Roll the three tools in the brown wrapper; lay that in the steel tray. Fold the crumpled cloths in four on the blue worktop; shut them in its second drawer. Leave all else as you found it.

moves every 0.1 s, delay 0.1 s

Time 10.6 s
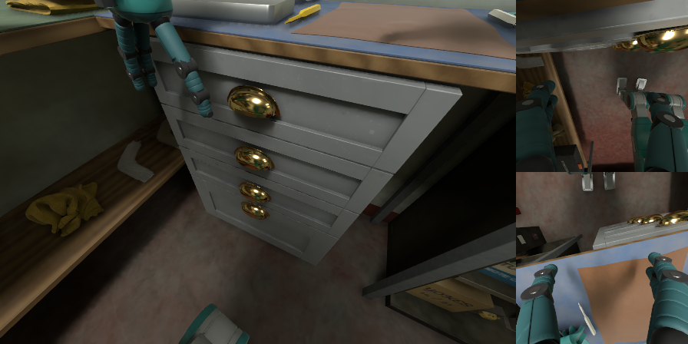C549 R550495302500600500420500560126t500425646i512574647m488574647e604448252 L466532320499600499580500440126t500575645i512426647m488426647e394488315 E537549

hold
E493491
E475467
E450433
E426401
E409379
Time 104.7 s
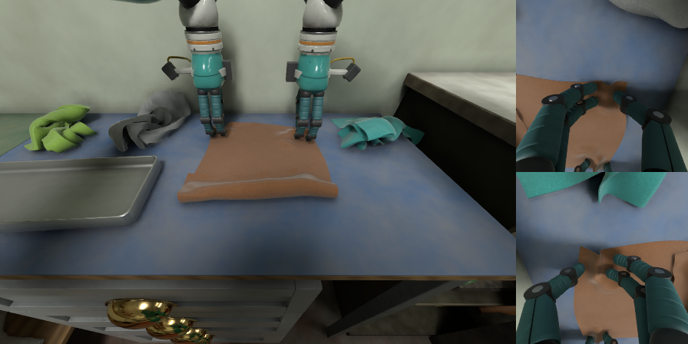C543 R525553341500600497500497400035t500466645i512524646m488513647e571482285 L478555343500600497500503600019t500523646i512486648m488489647e433486286 E500543

Rt500517496i500488496m500488494 Lt500493499i500502499m500505500
Rt500522494i500484495m500485494 Lt500493499m500505500
Rt500520494i500487496m500487495 L499504501t500494500i500501499m500505500
Rt500490503i500502503m500504504 Lt500494500m500506500
Ri500504504m500510505 Lt500494500m500506500
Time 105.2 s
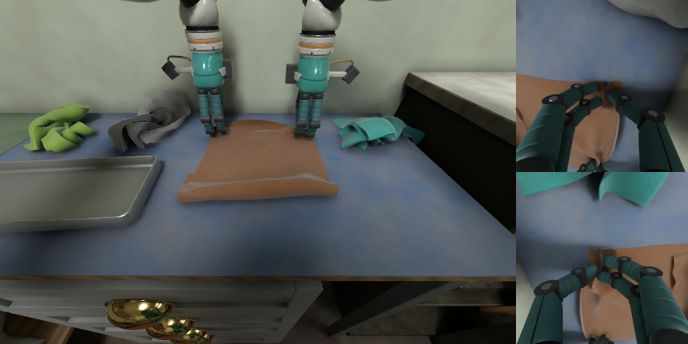C543 R525554340500600497500497400003t500485641i512509643m488500642e571482285 L478555343500600497500503600009t500516646i512486647m488496647e433486285 E500543

Ri500503504 Lt500493499
Ri500499502 Lt500493499
Rt500493502i500497501 Lt500493499
R501504501i500496501 Lt500497499i500501500m500503499
Ri500496500 Lt500489495i500508497m500509496
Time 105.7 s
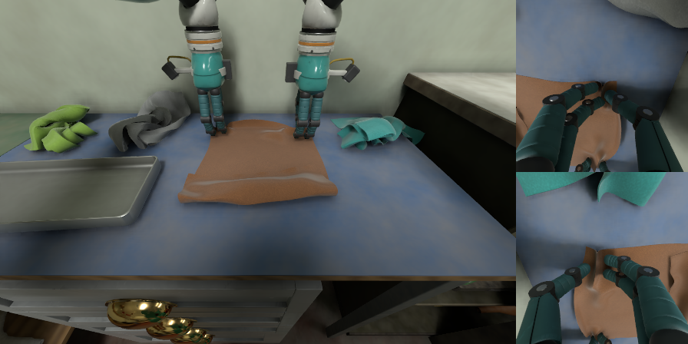C543 R525554340500600497500497400019t500474644i512510647m488509646e571482285 L478555343500600497501503600003t500512647i512487647m488498648e433486285 E500543

Rt500501500i500498499m500499499 Lt500482491i500514495m500514493
Rt500510498i500492496m500492497 Lt500477488i500516493m500518490
Rt500517495i500486494m500487494 Li500511495
Rt500519494i500486494m500486494 Lm500517491
Rt500515495i500490496m500490496
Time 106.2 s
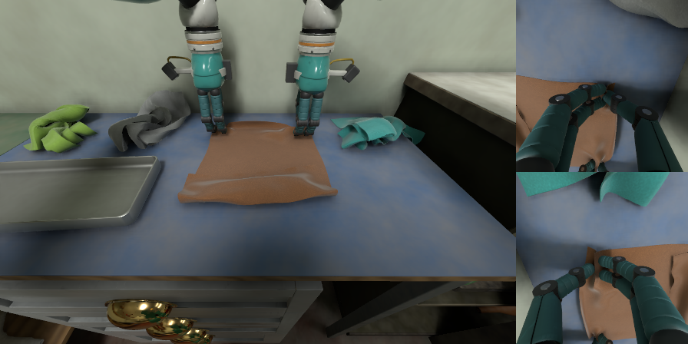C543 R525554341500600497500497400000t500484642i512501643m488500642e571482285 L478555343500600497501503600000t500509645i512497643m488499647e433486285 E500543

Rt500512496i500492497m500491497
Rm500490496
Rt500513495i500491496
Rm500489495
R500503499i500490496 L499504499
hold
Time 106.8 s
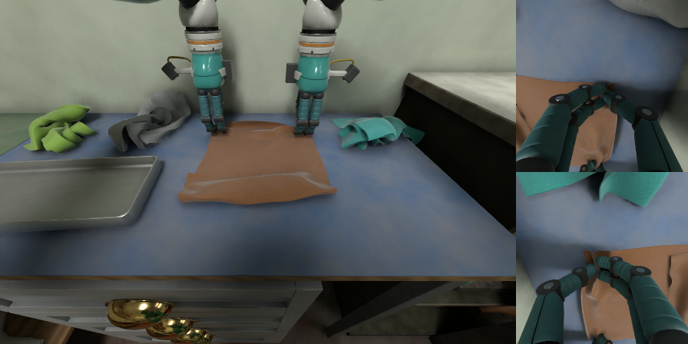C543 R525554341500600497500497400000t500485642i512499643m488499644e571482285 L478555343500600497500503600000t500509645i512497643m488499647e433486285 E500543

Rt500514495m500489495
R500503498t500514494i500490495
Rt500515494m500489495 L499504499
Ri500490495m500488494
L499504498e499498501
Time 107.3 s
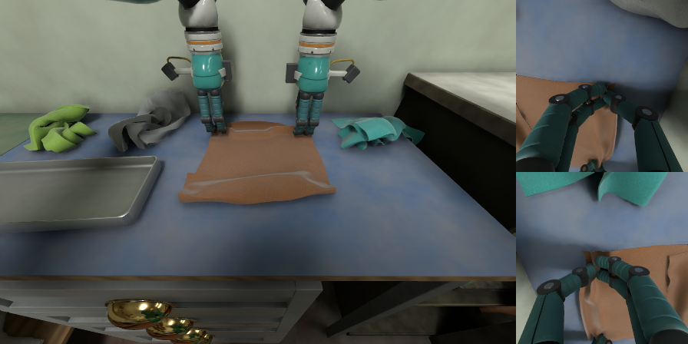C543 R525554340500600498500498400000t500485643i512498644m488498644e571482285 L478555342500600497500503600000t500509645i512497643m488499646e433486285 E500543

hold
R500503498i500490495
hold
L499504498
R500504498
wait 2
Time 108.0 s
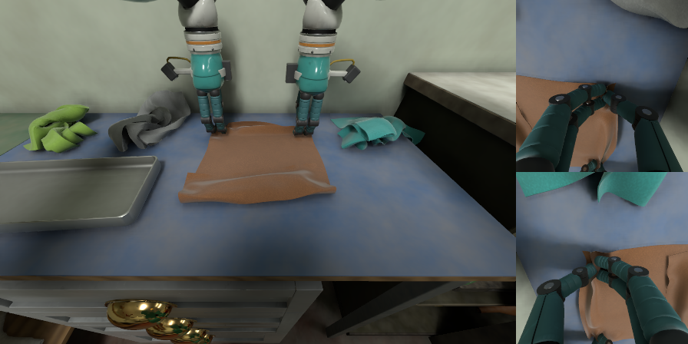C543 R525554340500600498500498400000t500485643i512498644m488498644e571482285 L478555342500600497500503600000t500509645i512497643m488499646e432485285 E500543

hold
R501500497 L499500497
R501496496498500500500 L499496496
R500489497t500515494 L499489495498500500500
R500483497499500500500 L499483495
R501483494498500500500i500489494 L500483492498500500500
R500486492497500500500t500515493m500488494 L500486490
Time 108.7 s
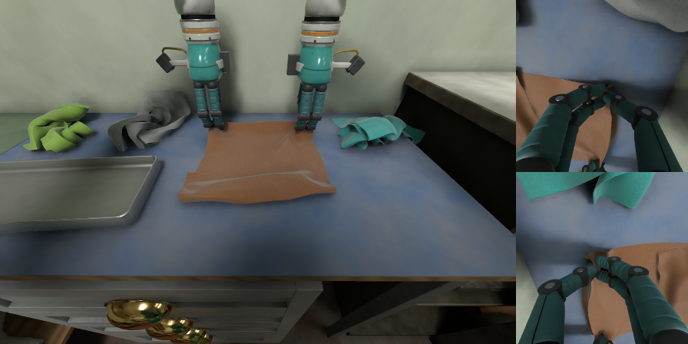C543 R525548338500600496500496400000t500486643i512498644m488498644e574479285 L477549340500600496501504600000t500509645i512497643m488499647e429482285 E500543

R500487490497500500500 L499487488497500500500
R500488488497500500500 L499488487497500500500
R500488487 L500488486497500500500
R500488486497500500500 L501488485497500500500
R500488486 L500488485497500500500
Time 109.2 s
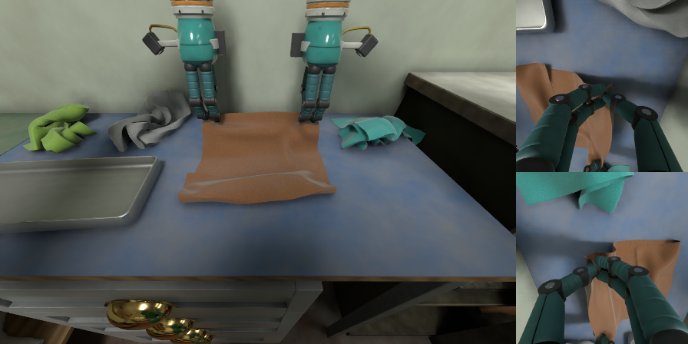C543 R525542333500600492500492400000t500486643i512498644m488497644e577477285 L477543333500600492501508600000t500509645i512497643m488499647e425480285 E500543

R500489486497500500500e507492499 L499488485497500500500
R501490486497500500500 L499489485497500500500
R500490486497500500500 L500490485497500500500
R500492485496500500500 L500493483496500500500
R500494484496501500500 L500494483496500500500
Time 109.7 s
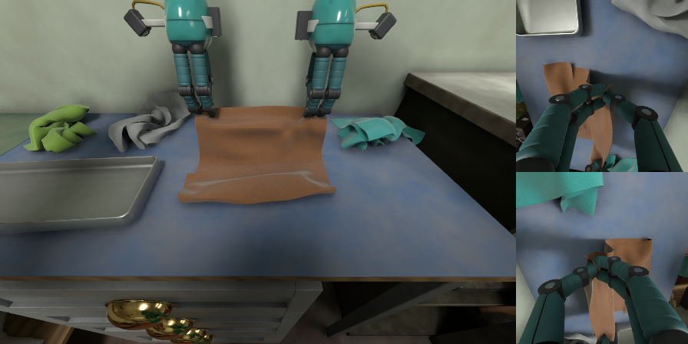C543 R525535324500599487500487401000t500486643i512498644m488497644e582473284 L477536324500599487501513599000t500509645i512497643m488499647e419478284 E500543

R500496483497500500500 L499497482497500500500
R500498482497500500500 L500499481497500500500
R500498481496500500500 L500499480496500500500
R500499481496500500500 L500498481496500500500
R500499482497500500500 L500498481497500500500
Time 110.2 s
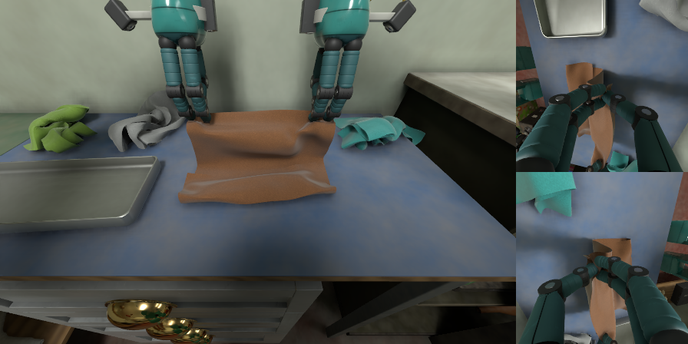C543 R525533316500598482500482402000t500486643i512498644m488497644e586473283 L477534315500598482501518598000t500509645i512497643m488499647e416479283 E500543

R500498482497500500500 L500499481497500500500e492499498
R500498482496500500500 L499499481496500500500
R500500482496500500500 L499499481496500500500
R500501482496500500500 L500501481496500500500
R500502482496500500500e505500498 L500503481496500500500
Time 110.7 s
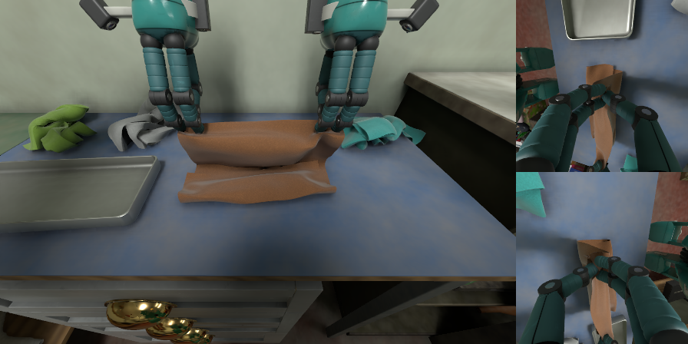C543 R525532305500597475500475403000t500486643i512498644m488497644e590474281 L477533304500597475500525597000t500509645i512497643m488499647e411480281 E500543

R500504483496500500500 L500505482496500500500
R500506483496500500500 L500506482495500500500
R500507483495500500500 L500507482495500500500
R499507483495500500500 L500507482496500500500
R499507483495500500500 L500507482496500500500
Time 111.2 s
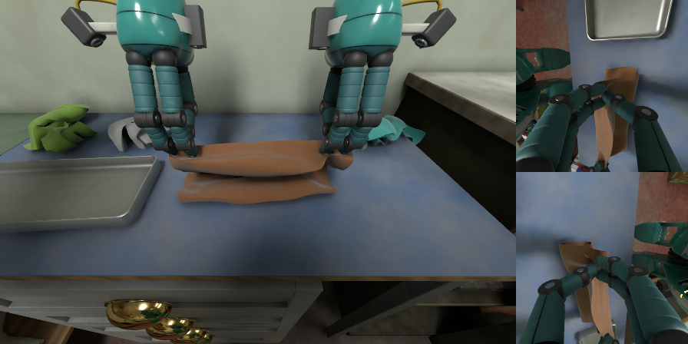C543 R525534295500595468500468405000t500486643i512498644m488497644e592477280 L477535294500595468500532595000t500509645i512497643m488499647e409483280 E500543

R500508483495500500500 L499508482495500500500
R500507483496500500500 L499508482495500500500
R500507483496500500500 L500507483496500500500
R500506487496500500500 L500506486497500500500
R500504491 L500504491497500500500
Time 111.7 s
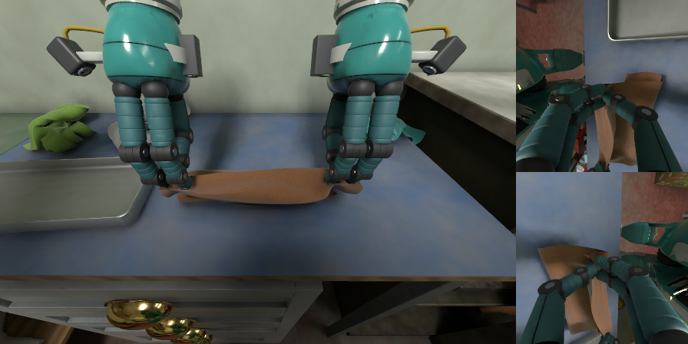C543 R525538286500592461500461408000t500486643i512498644m488497644e593480279 L476539284500592461500539592000t500509645i512497643m488499647e407487278 E500543

L500502495
R500501499
hold
hold
hold
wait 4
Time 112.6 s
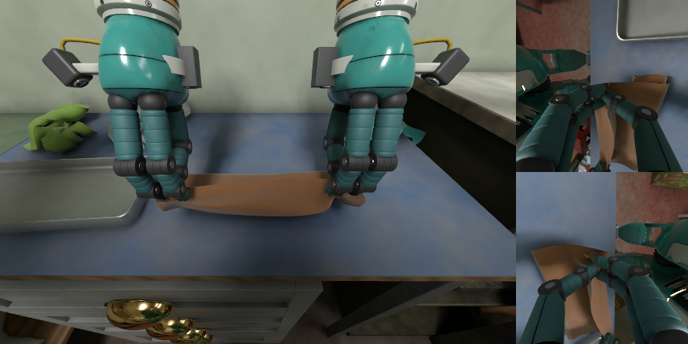C543 R525539284500591460500460409000t500486643i512498644m488497644e593481279 L476540282500591459500541591000t500509645i512497643m488499647e407488278 E500543

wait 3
R500501498 L500501498
R500502496499500500500 L500503496
R500504493498501500500 L500505493499500500500
R500505491497500500500 L500505491498500500500
R500506490 L500506490497500500500
R500506490498500500500 L500506490497500500500
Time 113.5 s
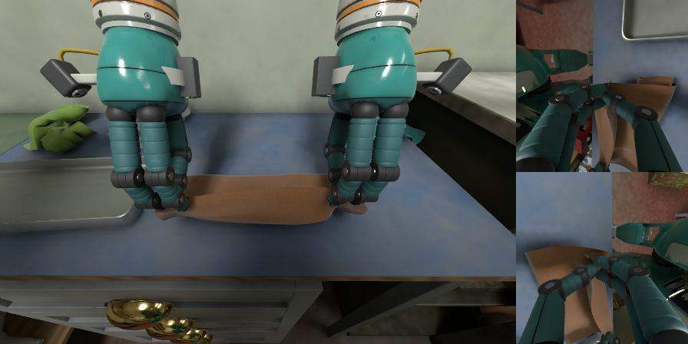C543 R525540282500590457499457410000t500486643i512498644m488497644e593482278 L476541279500591458500542591000t500509645i512497643m488499647e407489277 E500543

R500507490497500500500 L500506490497500500500
R500506490497500500500t500516493 L500506490498500500500
R500506490498500500500 L500507490498500500500
R500506490498500500500 L500507491498500500500
R500507490 L500507491498500500500
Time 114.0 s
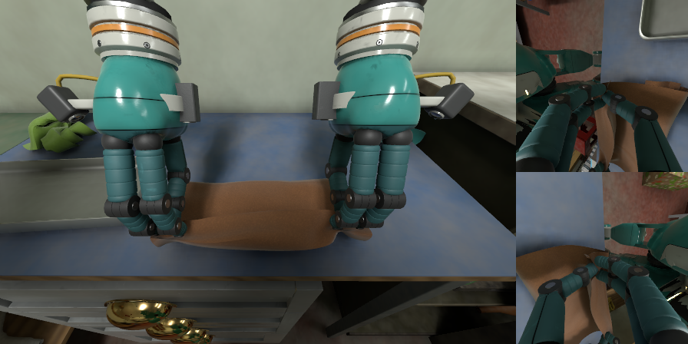C543 R524544276500589453500453411000t500486643i512498644m488497644e594485277 L476545274500589454500546589000t500509645i512497643m488499647e406492276 E500543

R500508491498500500500 L500507491498500500500
R500508492e501502498 L500507491
R500507492498500500500 L500508491498500500500
R500505493 L500506493
R500505495 L500505496
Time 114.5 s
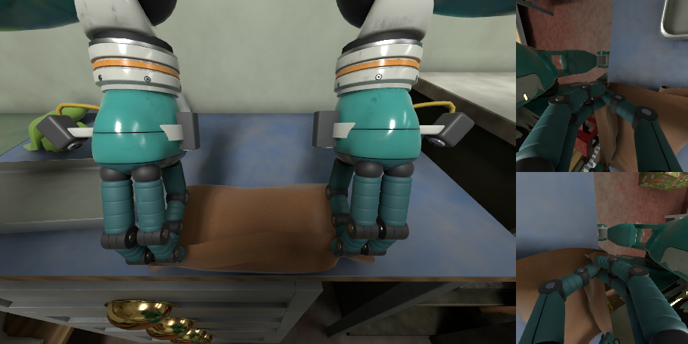C543 R524548271500587450500450413000t500486643i512498644m488498645e594488276 L476549268500587450500550587000t500509645i512497643m488499647e406496274 E500543

R500502498 L500502498
hold
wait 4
Rt500514494i500491496m500491495 Lt500483491i500505498m500514493
Rt500506498i500504500m500503499 Lt500494496i500496501m500501497
Rt500497501i500517502m500517502 Lt500508500i500486503m500486500
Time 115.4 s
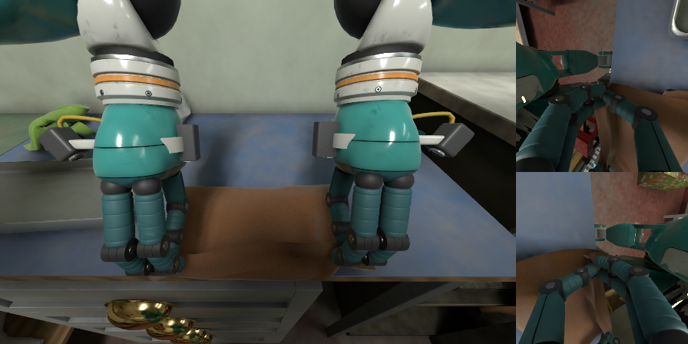C543 R524549270500587450500450413000t500486643i512498644m488498645e595489276 L476550267500587450500550587000t500509645i512497643m488499647e405496273 E500543

Rt500493502i500521502m500521502 Lt500513500i500483503m500482500
Rt500491503i500518502m500519502 Lt500515502m500482501
Ri500510501m500510501 Lt500507501i500493501m500490500
Rt500498500i500504500 Lm500496500
Ri500501500
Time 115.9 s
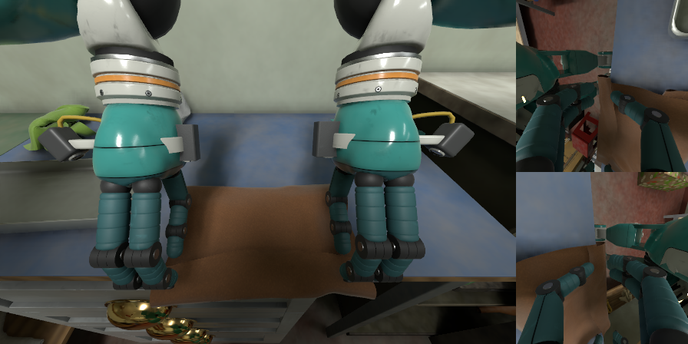C543 R524549270500587450500450413023t500479646i512519647m488519647e595489276 L476550267500587450500550587024t500522646i512481646m488480647e405496273 E500543

hold
hold
hold
hold
hold
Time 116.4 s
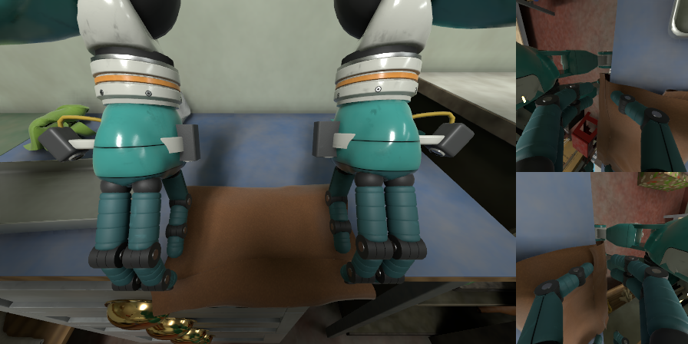C543 R524549270500587450500450413025t500479645i512520646m488520647e595488276 L476550267500587450500550587025t500522646i512480646m488480646e405496273 E500543

hold
hold
hold
hold
hold
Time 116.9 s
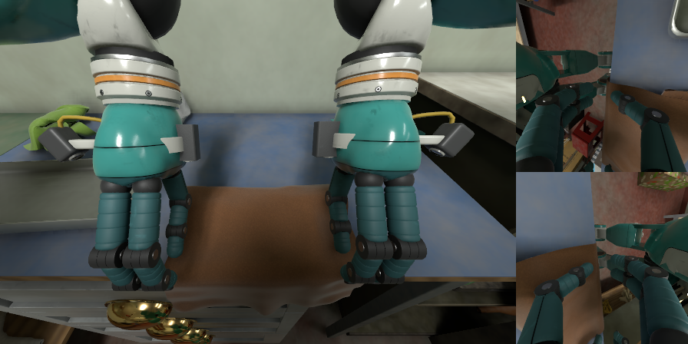C543 R524549270500587450500450413025t500479645i512520646m488520647e595489276 L476550267500587450500550587025t500522646i512480646m488480646e405496273 E500543

R500497501501500500500 L500496502501500500500
R500493502502500500500 L499491503502500500500
R500488504503500500500 L498486505504500500500
R499486506504500500500 L497483507506500500500
R498486508505500500500 L494484509507500500500
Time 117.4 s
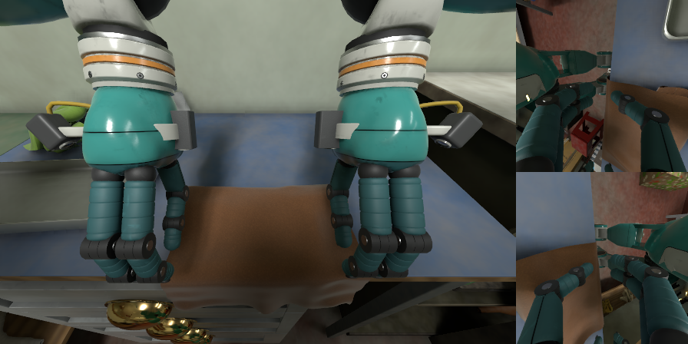C543 R524546271500588453500453412025t500479645i512520646m488520647e595487276 L476546269500588453500547588025t500522646i512480646m488480646e405494274 E500543

R497488509506500500500 L492487511507500500500
R495490510508500500500 L488491512507500500500
R493492511510500500500 L485494513507500500500e486487497
R491494513510500500500 L484496513507500500500
R490496514510500500500 L484497513508500500500
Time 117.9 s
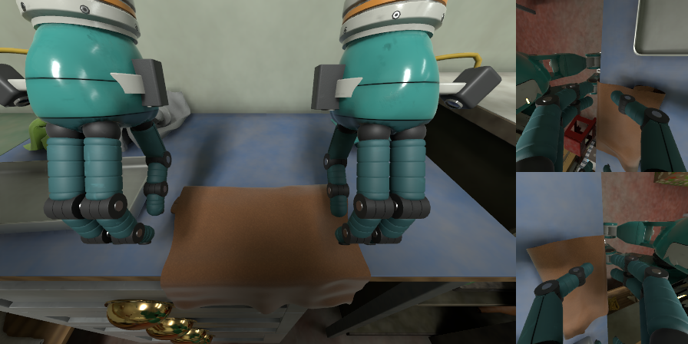C543 R522540277500594467500467406025t500479645i512520646m488520647e593481279 L470540276500594467500533594025t500522646i512480646m488480646e398486273 E500543

R490497514511500500500 L483496513508500500500
R491498513511500500500 L483497514508500500500
R490497514510500500500 L483497514508500500500
R490497514510500501500 L483497514507500500500
R490497514511500501500 L483497513507500500500
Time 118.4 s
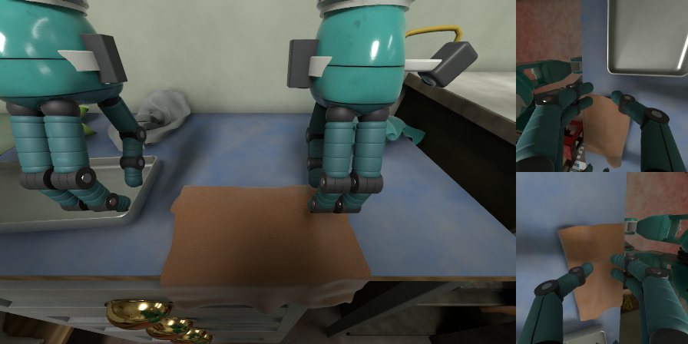C543 R516538285500599485500485401025t500479645i512520646m488520647e590478281 L461538284500598481500519598025t500522646i512480646m488480646e390482268 E500543

R491498513510500500500 L484497513507500500500
R492498510508500500500 L488497510506500500500
R495499507506500500500 L492498507505500500500
R498499504 L496499504
L498500501
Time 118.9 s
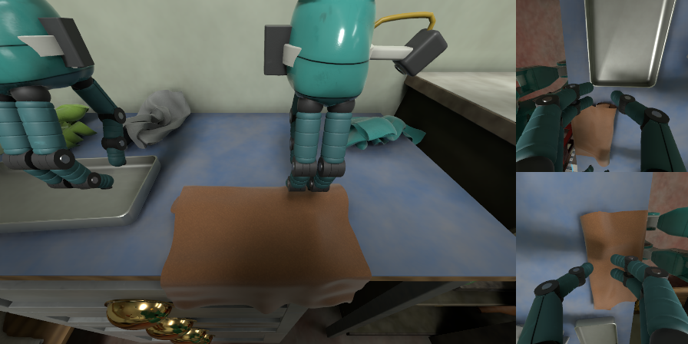C543 R513537291500600499500499400025t500479645i512520646m488520647e587477282 L455537289500600491500509600025t500522646i512480646m488480646e386479265 E500543

R500500500
hold
Rt500495500i500504500m500505500
R498501500t500487500i500513500m500513500
R496502500t500480500i500521500m500521500
R492503501t500482500i500518500m500518500
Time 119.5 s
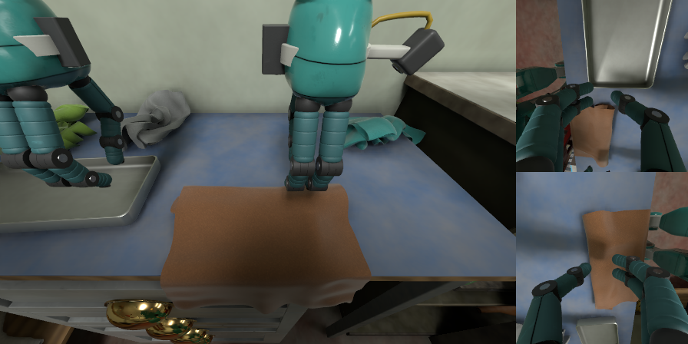C543 R512537291500600500500500400034t500473645i512525647m488525647e586477282 L454537289500600492500508600025t500522646i512480646m488480646e385479265 E500543

R489504501499500500500t500489500
R489504501i500505500
R489504501499500500500
R489504501
R488504501499500500500
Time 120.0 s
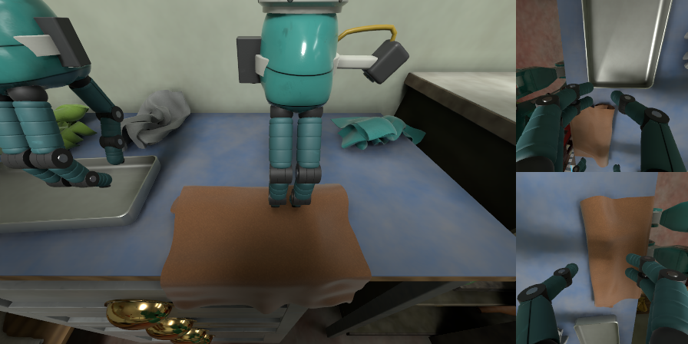C543 R507539291500600499500499400069t500456645i512542647m488542647e581478284 L454537289500600491500509600025t500522646i512480646m488480646e385479265 E500543

R488504501
R489504501
R491505501499500500500
R492506501
R494508500
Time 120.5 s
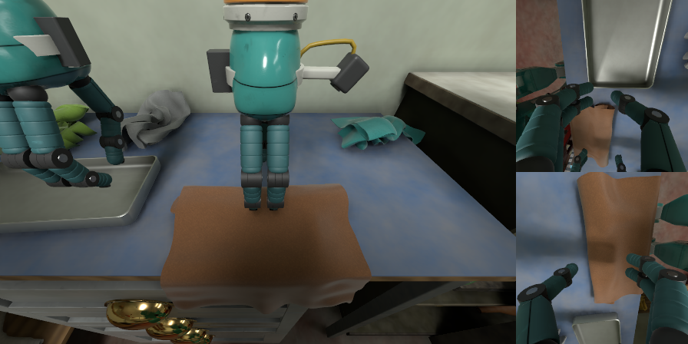C543 R501542292500600497500497400069t500456645i512543647m488542647e574480285 L454537289500600491500509600025t500522646i512480646m488480646e385479265 E500543

R495510500
R498511500
R500511500
R500512500
R500512500e499503499
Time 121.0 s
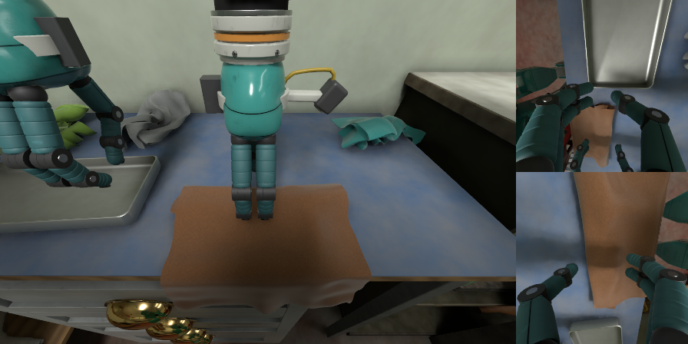C543 R499547292500600497500497400069t500456645i512543647m488542647e573483285 L454537289500600491500509600025t500522646i512480646m488480646e385479265 E500543

R500512500
R500511500
R500510500
R500506500
R500503500
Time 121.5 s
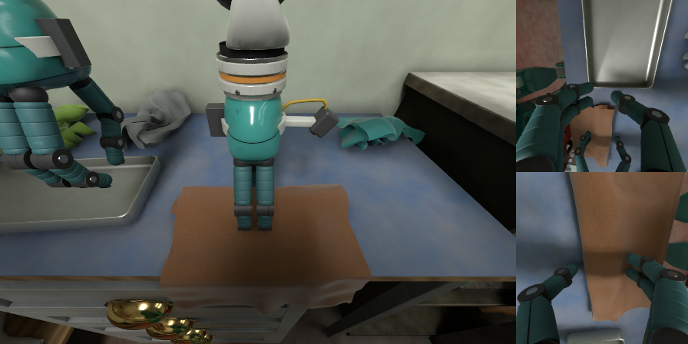C543 R499553292500600496500496400069t500456645i512543647m488542647e572486284 L454537289500600491500509600025t500522646i512480646m488480646e385479265 E500543

hold
hold
hold
hold
Rt500504500i500496500m500496500
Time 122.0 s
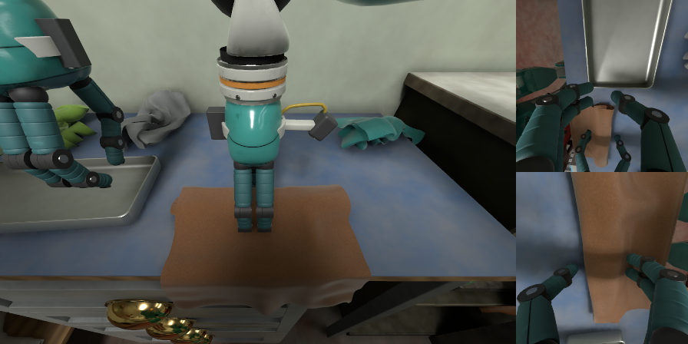C543 R499554292500600497500497400070t500456645i512543647m488542647e572486284 L454537289500600491500509600025t500522646i512480646m488480646e385479265 E500543

Rt500505500i500495500m500495500
Rt500505500i500495500
Rt500505500i500495500m500495500
Rt500505500i500495500m500495500
Rt500505500i500495500m500495500
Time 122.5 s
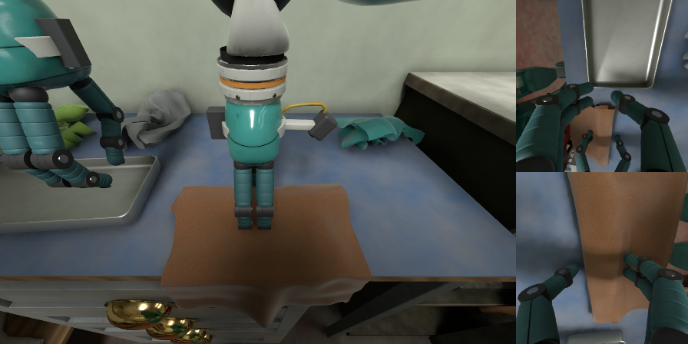C543 R499554292500600497499497400063t500458645i512538647m488538647e572486284 L454537289500600491500509600025t500522646i512480646m488480646e385479265 E500543

Rt500501500i500495500m500495500
Rt500499500i500495500m500495500
Ri500495500m500494500
Ri500494499m500494499
R500501500i500494499m500494499
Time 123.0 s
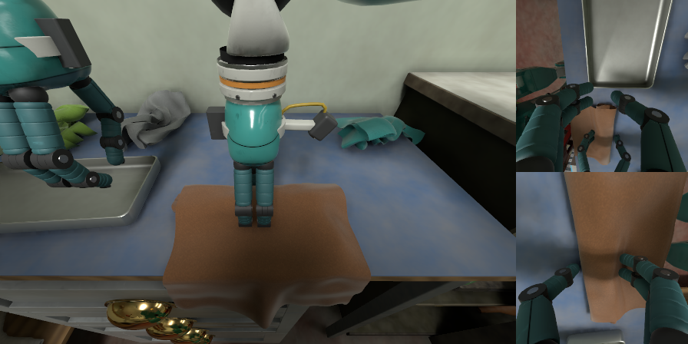C543 R499553292500600497500497400057t500458645i512532647m488531647e572486284 L454537289500600491500509600025t500522646i512480646m488480646e385479265 E500543

Rt500501500i500494500m500494500
Ri500495500
Rt500501500i500495500m500495500
Ri500494499m500494499
hold
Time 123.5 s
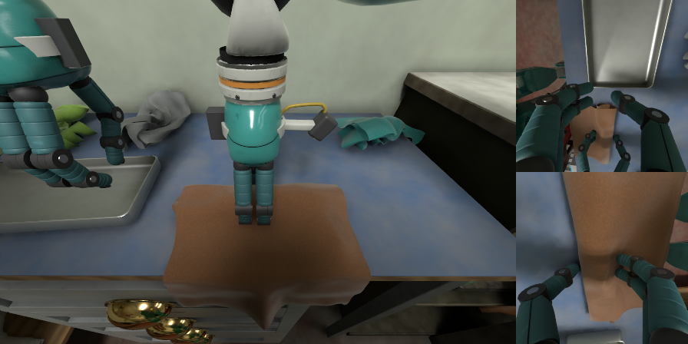C543 R499553292500600497500497400053t500458645i512528647m488526647e572486284 L454537289500600492500508600025t500522646i512480646m488480646e385479265 E500543

Ri500494500m500494500
Ri500495500m500495500
Ri500495500m500495500
Ri500494499m500494499
Ri500494499
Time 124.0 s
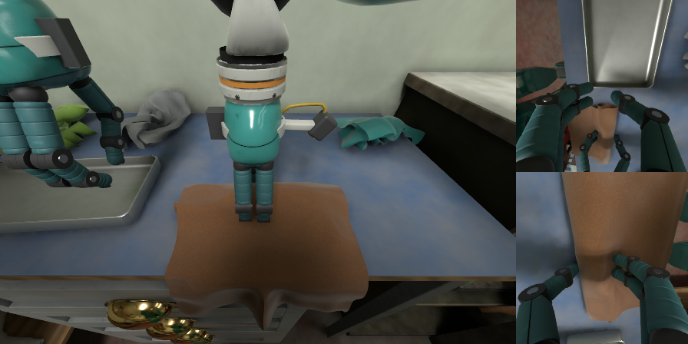C543 R499553292500600497500497400047t500458645i512523647m488521647e572486284 L454537289500600492500508600025t500522646i512480646m488480646e385479265 E500543

Ri500494500m500494500
Ri500494500m500495500
Ri500494500m500495500
Ri500493499m500494499
Ri500498499m500493499
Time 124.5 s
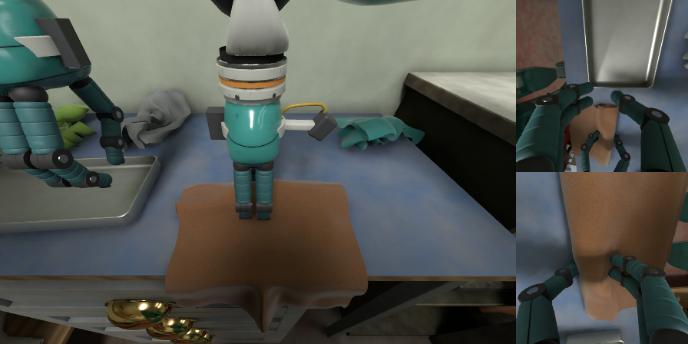C543 R499553292500600496500496400042t500458645i512518648m488516647e572486284 L454537289500600492500508600025t500522646i512480646m488480646e385479265 E500543

Ri500498499
Rm500496499
Rt500507500i500493498m500494498
Rt500513498i500488496m500489495
Rt500519497i500485495m500486494
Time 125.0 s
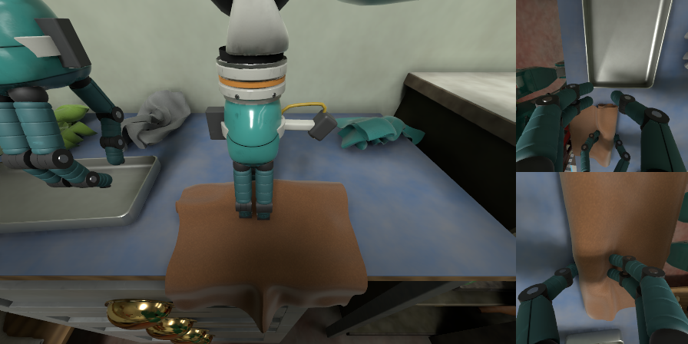C543 R499553292500600496500496400041t500458645i512517647m488514647e572486284 L454537289500600492500508600025t500522646i512480646m488480646e385479265 E500543

Rt500517497i500486495m500486495
Rt500513498i500488497m500489497
Rt500511498m500489497
Rt500511498i500491498m500490497
Rt500511497i500492497m500490497
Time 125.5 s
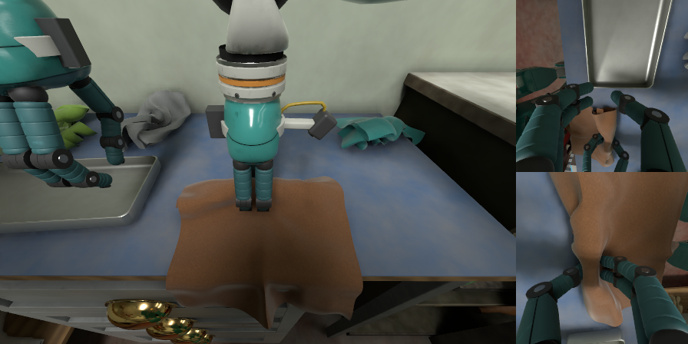C543 R499553292500600497500497400014t500473644i512504644m488502644e572486284 L454537289500600491500509600025t500522646i512480646m488480646e385479265 E500543

Rt500511497i500492497m500490497
Rt500511497i500491497
Rm500490496
Ri500491497m500490496
Rt500511497i500491497m500490496
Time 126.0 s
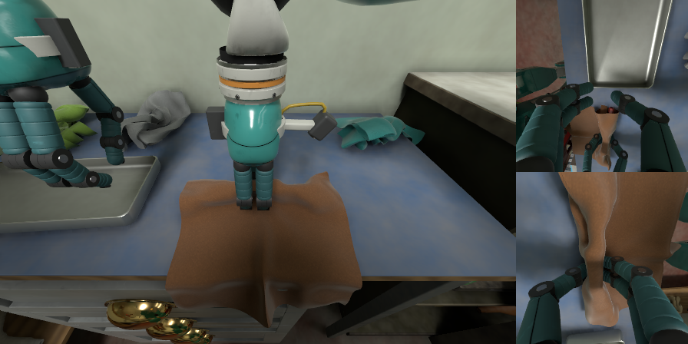C543 R499553292500600497500497400008t500475643i512501644m488500644e572486284 L454537289500600492500508600025t500522646i512480646m488480646e385479265 E500543

Rm500490496
Rm500490496
Rt500512497i500491496m500489495
hold
hold
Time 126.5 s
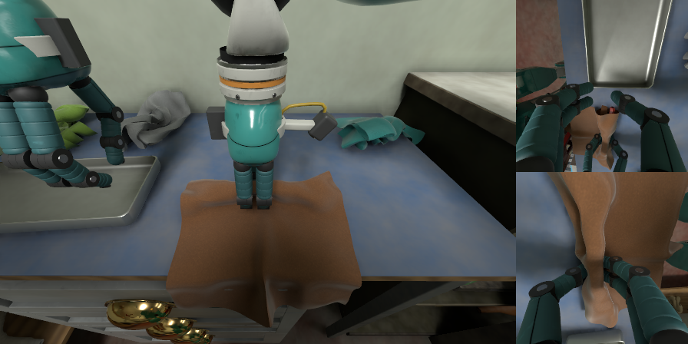C543 R499553292500600497500497400008t500475644i512500645m488499645e572486284 L454537289500600492500508600025t500522646i512480646m488480646e385479265 E500543

Rm500489495
Rt500513496i500491495
hold
hold
hold
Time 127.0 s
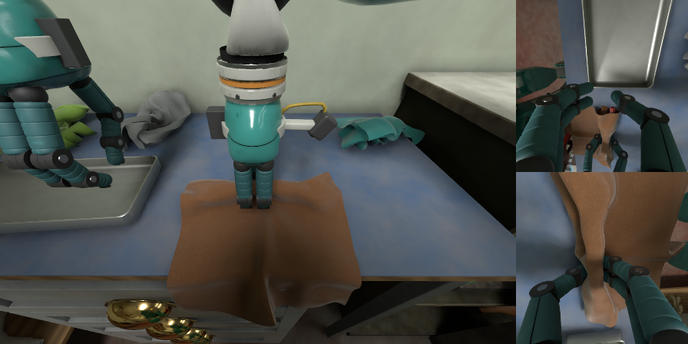C543 R499553292500600497500497400007t500475644i512500645m488499645e572486284 L454537289500600491500509600025t500522646i512480646m488480646e385479265 E500543

hold
hold
hold
hold
hold
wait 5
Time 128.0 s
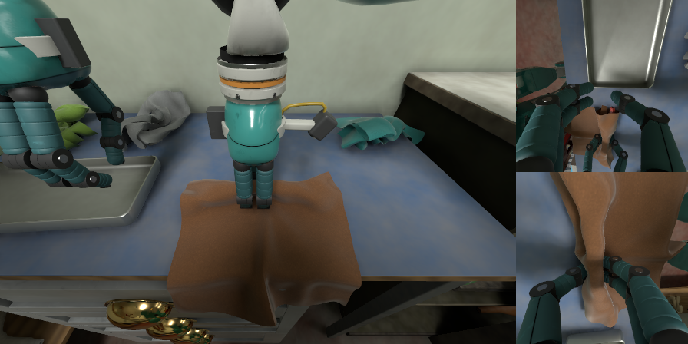C543 R499553292500600497500497400007t500475644i512500645m488499645e572486284 L454537289500600491500509600025t500522646i512480646m488480646e385479265 E500543

hold
hold
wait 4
R500498500
R500495501
R500490503
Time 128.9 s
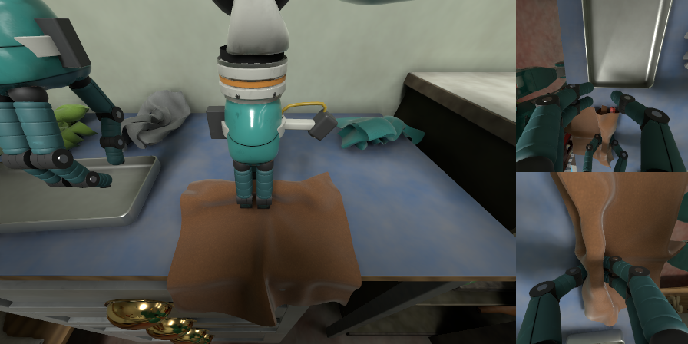C543 R499553292500600497500497400007t500475644i512500645m488499645e572486284 L454537289500600491500509600025t500522646i512480646m488480646e385479265 E500543

R500486504t500508499i500494498m500492497
R500484505t500504499i500497499m500495498
R500484506i500496499
R500485508t500505499
R500486509
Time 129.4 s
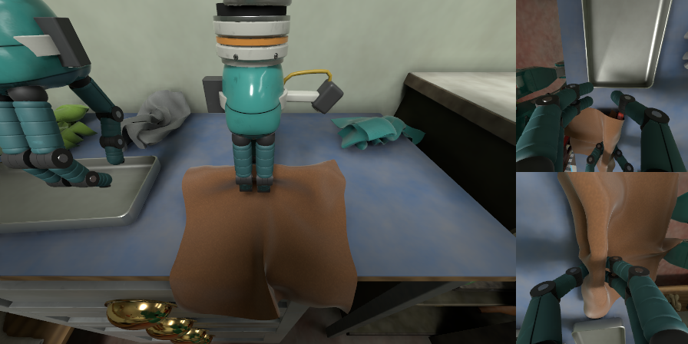C543 R499546294500600497500497400008t500475644i512501646m488499646e573482285 L454537289500600492500508600025t500522646i512480646m488480646e385479265 E500543

R500487509t500507498i500494497m500494497
R500486509t500509498i500493497m500493497
R500486509t500510497i500492496m500492496
R500487510t500512497i500491495m500490495
R500488511t500513496i500489494m500489494
